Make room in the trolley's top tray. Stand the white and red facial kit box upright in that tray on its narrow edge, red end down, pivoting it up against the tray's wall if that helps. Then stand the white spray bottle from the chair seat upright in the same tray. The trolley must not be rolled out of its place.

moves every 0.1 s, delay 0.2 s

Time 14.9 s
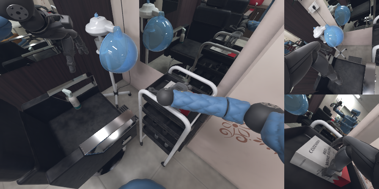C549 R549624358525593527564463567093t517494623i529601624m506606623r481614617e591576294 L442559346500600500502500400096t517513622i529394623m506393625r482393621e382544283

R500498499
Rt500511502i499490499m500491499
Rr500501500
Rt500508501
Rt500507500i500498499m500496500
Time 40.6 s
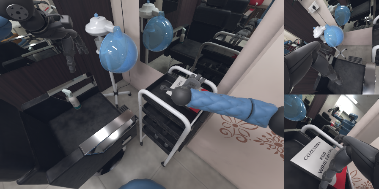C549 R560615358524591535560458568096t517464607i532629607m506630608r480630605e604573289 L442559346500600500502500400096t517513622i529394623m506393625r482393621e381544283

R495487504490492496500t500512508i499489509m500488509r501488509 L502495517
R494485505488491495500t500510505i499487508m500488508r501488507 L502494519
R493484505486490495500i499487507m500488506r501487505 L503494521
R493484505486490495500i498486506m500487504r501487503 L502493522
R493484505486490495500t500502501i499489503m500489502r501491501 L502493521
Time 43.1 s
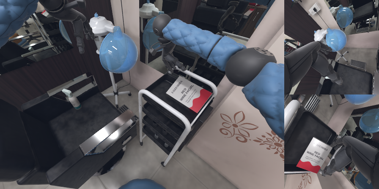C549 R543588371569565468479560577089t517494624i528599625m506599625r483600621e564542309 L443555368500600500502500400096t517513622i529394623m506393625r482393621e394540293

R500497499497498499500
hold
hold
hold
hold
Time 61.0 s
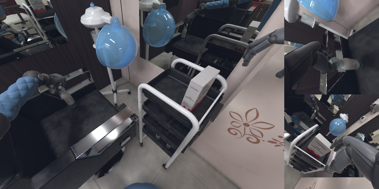C549 R589551323503600507427497569068t517504623i527588625m506589625r484589621e642541247 L369636384463592513467500405019t517471624i525436625m506436624r486438622e396572283

Lt501484495i499510497m500505498r500503499
Lm500505499
hold
L501496498
L501487498
L502475500
L505463504
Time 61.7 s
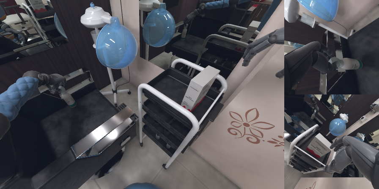C549 R589551323503600507427497569068t517504623i527588625m506589625r484589621e642541247 L369636383463592513467500405017t517470623i525436625m506437624r486438621e395572283

L509454507
L512448508
L514446508e497479508
L520448506500501500500e497480508
L526450503500502500500
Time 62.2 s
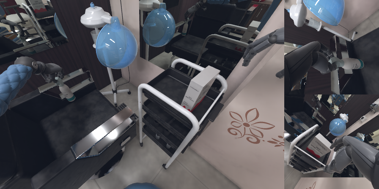C549 R589551323503600507427497569068t517504623i527588625m506589625r484589621e642540247 L372620386463592513467500405017t517470623i525436625m506436625r486439621e391567282

L532454499500503500500
L537456496500503500500
L540461493500504500500
L543464492500504500500
L544467492500504500500
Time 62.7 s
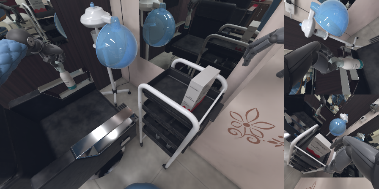C549 R589550323503600507427497569068t517504623i527588625m506589625r484589621e642540247 L387591388463592514464500407017t517470623i525436625m506436625r486439621e388559284

L545467491500505499500
L545467491500505499500
L544467491500504500500
L544467491500504500500
L544467491500504500500
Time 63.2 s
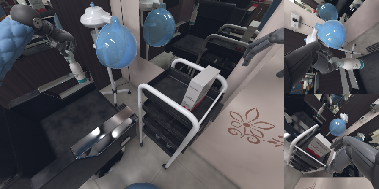C549 R589550323503600507427497569068t517504623i527588625m506589625r484589621e642540247 L409575384465592517457501410017t517470623i525436625m506436625r486439621e391556287

L545467490499505500500
L545467490499505500500e521482514
L544467491500504500500
L544468491500504499500
L546470491500505499500
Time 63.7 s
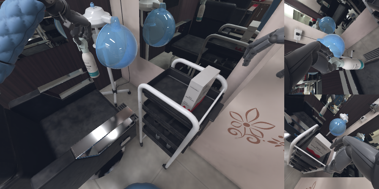C549 R589550323503600507427497569068t517504623i527588625m506589625r484589621e641540247 L434558380466592520449500414017t517470623i525436625m506436625r486439621e401548295

L547472491500505500500
L548475490500505500500
L550478490500505500500
L551482491500505500500
L551485491501505500500
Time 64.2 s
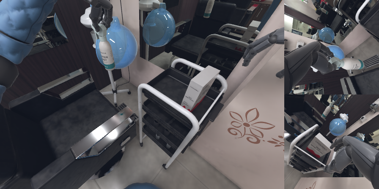C549 R589551323503600507427497569068t517504623i527588625m506589625r484589621e641540247 L460543376468592523442500418017t517470623i525436625m506436625r486439621e416539302

L551489491501505499500t500485496i499510497m500505498r500501500
L552491492500505499500
L553494492500505500500e539486499
L554496491501505500500e536483497
L553498491501505500500e534479494
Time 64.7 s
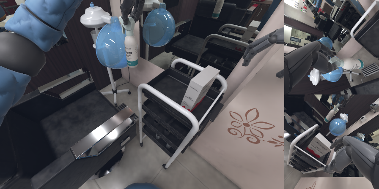C549 R589551323503600507427497569068t517504623i527588625m506589625r484589621e641540247 L488535372471592525435500424017t517470624i525436625m506436625r486439621e436531305

L552499492500505499500e535475491
L551504492500505499500e536478489
L548513492501505499500e534485489
L538527494501504499500e523497493
L525539496e513504498
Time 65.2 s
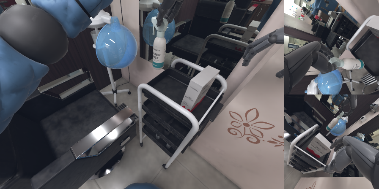C549 R589551323503600507427497569068t517504623i527588625m506589625r484589621e641541247 L521536368473592528427499431017t517470624i525436625m506436625r486438621e456520301

L511549498e501511503
L502548499e493516505
L498544498
L498536498500501500500
L499525498
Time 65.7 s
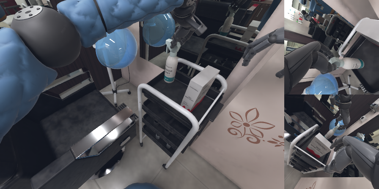C549 R589551323502600507427497569068t517504623i527588625m506589625r484589621e641541247 L534555367474592530425500434017t517470624i525436625m506436625r486438621e460522300

L499517498
L499507498
hold
hold
hold
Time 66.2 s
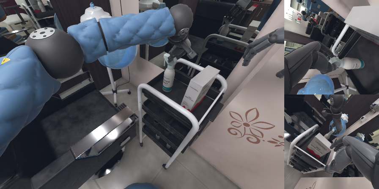C549 R589550323502600507427497569068t517504623i527588625m506589625r484589621e641541247 L534572367474592530424500434017t517470624i525436625m506436625r486438621e458529302

L499498499
L499499499
L499501498
L499503498
L498503499
